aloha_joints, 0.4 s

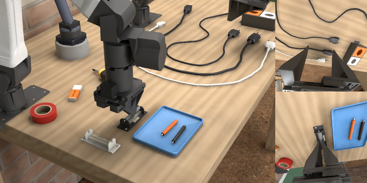R joints 13 8 118 54 92 103, 345 -194 28, 1 -3 -100, 100 0 1, 7. L joints 1 31 70 85 90 2, 398 296 104, -11 1 -99, -2 100 1, 75. Camera 757 -800 558, -46 70 -55, 85 53 -2
[0.010, 0.538, 1.230, 1.479, 1.578, 0.032, 1.00, 0.230, 0.137, 2.053, 0.947, 1.599, 1.802, 0.09]

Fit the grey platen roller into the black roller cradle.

[0.010, 0.538, 1.230, 1.479, 1.578, 0.032, 1.00, 0.222, 0.137, 2.059, 0.940, 1.585, 1.795, 0.29]
